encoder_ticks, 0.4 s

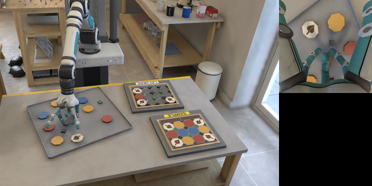R joints 17 33 94 1 33 142, 689 -188 59, 33 -9 -94, -89 -36 -28, 90, tips 0 -119 127, 111 -36 130, 12 17 146, 12 -17 93, -19 -7 147. Torso joints 511. Base. Camera 1738 -170 969, -78 25 -58, 27 96 6
2240,2426,3121,2062,2419,3660,90,0,-119,127,111,-36,130,12,17,146,12,-17,93,-19,-7,147,511,0,0,2048

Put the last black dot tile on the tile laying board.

2261,2464,3086,2053,2412,3668,91,0,-118,127,112,-36,129,12,17,147,12,-17,93,-19,-7,147,511,0,0,2048
